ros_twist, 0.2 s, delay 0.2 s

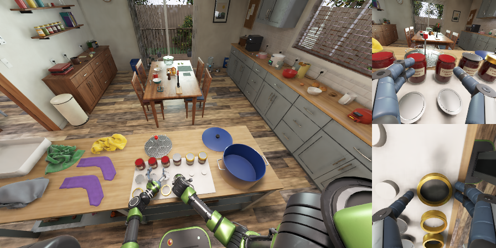R 407 1 895, -1 0 -100, -99 -11 1, 81, tips 0 -50 146, 12 49 147, -12 48 147. L 516 152 979, 98 -12 -13, -12 -99 0, 77, tips 0 48 145, 12 -46 147, -12 -46 147. Base. Camera 113 -8 1834, 70 -8 -71, -11 -99 0

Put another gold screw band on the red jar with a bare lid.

right_twist: {linear: {x: 0.000, y: 0.000, z: 0.000}, angular: {x: 0.00, y: 0.00, z: 0.00}}
right_gripper: {position: 0.072}
right_thumb: {thumb_x: 0.000, thumb_y: 0.036, thumb_z: 0.000}
right_index: {index_x: 0.000, index_y: -0.042, index_z: 0.000}
right_middle: {middle_x: 0.000, middle_y: -0.042, middle_z: 0.000}
left_twist: {linear: {x: 0.000, y: 0.000, z: 0.000}, angular: {x: 0.00, y: 0.00, z: 0.00}}
left_gripper: {position: 0.077}
left_thumb: {thumb_x: 0.000, thumb_y: 0.000, thumb_z: 0.000}
left_index: {index_x: 0.000, index_y: 0.000, index_z: 0.000}
left_middle: {middle_x: 0.000, middle_y: 0.000, middle_z: 0.000}
cmd_vel: {linear: {x: 0.000, y: 0.000}, angular: {z: 0.00}}
